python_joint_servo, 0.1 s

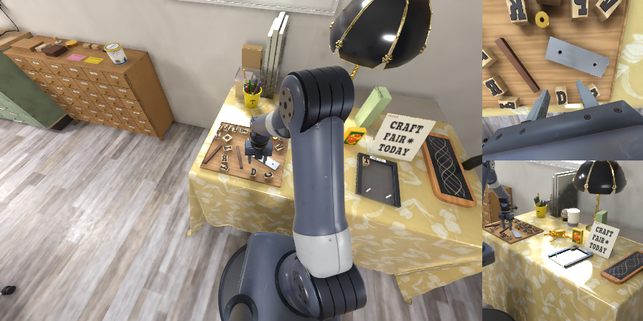R joints -29 49 88 -1 43 16, 468 224 67, 0 -1 -100, 22 -97 1, 54. Torso joints 498. Base. Camera 10 173 751, 54 15 -83, 26 -96 0
arm.servo_j([-0.503, 0.852, 1.529, -0.009, 0.759, 0.285])
arm.gripper.move(0.054)
torso.move(0.498)
base.move(0.000, 0.000, 0.000)

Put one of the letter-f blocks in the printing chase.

arm.servo_j([-0.635, 0.883, 1.461, 0.002, 0.796, 0.558])
base.move(0.000, 0.000, 0.001)
